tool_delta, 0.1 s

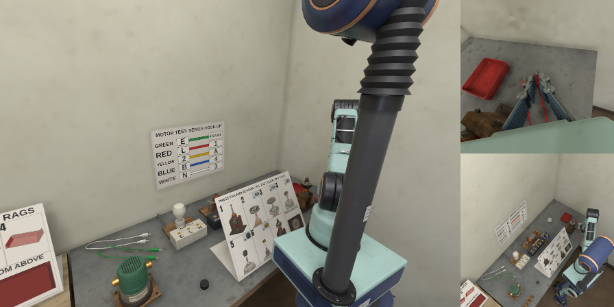R 556 630 1047, 26 65 71, 94 0 -34, 11. Base. Camera 671, 1 34 94, 100 -2 0

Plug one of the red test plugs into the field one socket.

R535500471499497496489 B500500500
